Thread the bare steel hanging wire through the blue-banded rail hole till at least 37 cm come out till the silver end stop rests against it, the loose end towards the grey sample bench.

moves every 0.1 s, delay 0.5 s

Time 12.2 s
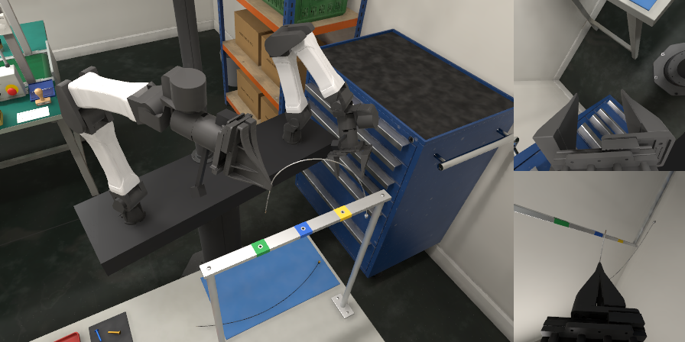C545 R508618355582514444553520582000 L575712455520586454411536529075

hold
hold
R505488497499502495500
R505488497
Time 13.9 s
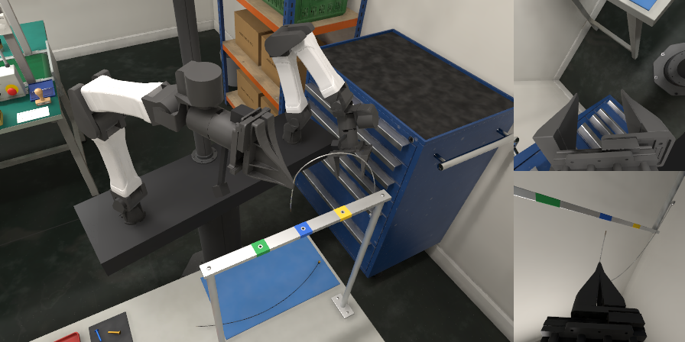C545 R517609348579506439560511579000 L575712455520586454411536529075

R507505494
R506503495
hold
hold
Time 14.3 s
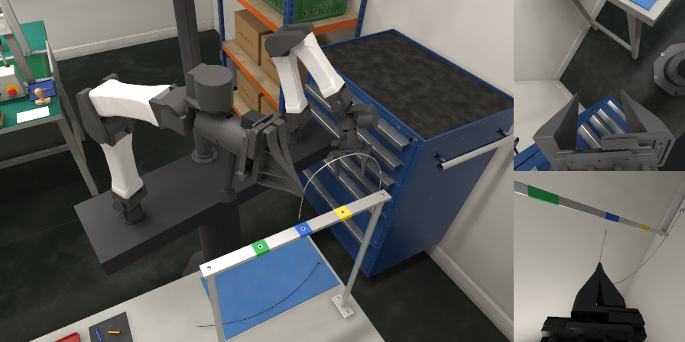C545 R520611344578510439560511579000 L575712455520586454411536529075

hold
hold
R503504497
hold
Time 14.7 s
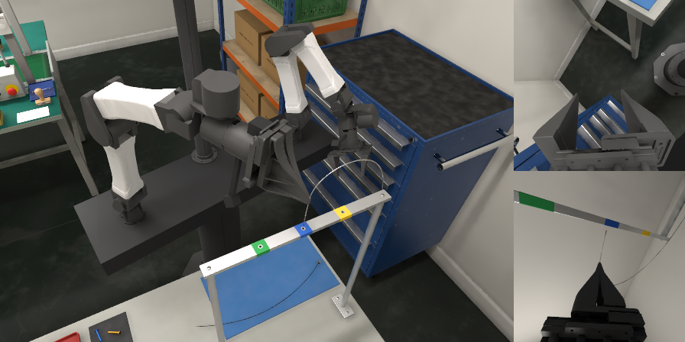C545 R521612342578511439560511579000 L575712455520586454411536529075

hold
R499499499499499502500
R496494500498500502500
R496493501
